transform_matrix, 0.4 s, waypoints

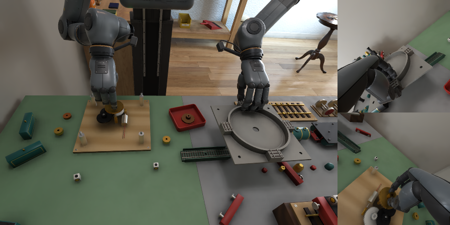R 454 -179 100, -1 0 -100, 100 -6 -1, 2, tips 16 34 123, 25 59 124, 6 45 64, -13 42 57. L 520 226 124, 25 -1 -97, -97 7 -25, 20, tips 16 -25 123, 25 -62 124, 6 -61 124, -14 -66 122. Base. Camera 903 -113 510, -68 18 -71, 17 98 9
right matrix: 0.059 0.998 -0.006 0.454 0.998 -0.059 -0.003 -0.179 -0.003 -0.006 -1.000 0.100; gripper: 0.002; thumb: 0.016 0.034 0.123; index: 0.025 0.059 0.124; middle: 0.006 0.045 0.064; ring: -0.013 0.042 0.057
left matrix: -0.066 -0.966 0.250 0.520 -0.998 0.066 -0.010 0.226 -0.007 -0.250 -0.968 0.124; gripper: 0.020; thumb: 0.016 -0.025 0.123; index: 0.025 -0.062 0.124; middle: 0.006 -0.061 0.124; ring: -0.014 -0.066 0.122
base: 0.000 0.000 0.000

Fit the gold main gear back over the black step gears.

right matrix: 0.059 0.998 -0.005 0.453 0.998 -0.059 -0.002 -0.179 -0.003 -0.005 -1.000 0.090; gripper: 0.000; thumb: 0.019 0.043 0.121; index: 0.024 0.051 0.121; ring: -0.013 0.041 0.057
left matrix: -0.066 -0.964 0.259 0.519 -0.998 0.066 -0.010 0.226 -0.008 -0.259 -0.966 0.126; gripper: 0.005; thumb: 0.020 -0.063 0.107; index: 0.023 -0.039 0.113; middle: 0.006 -0.049 0.118; ring: -0.014 -0.059 0.120
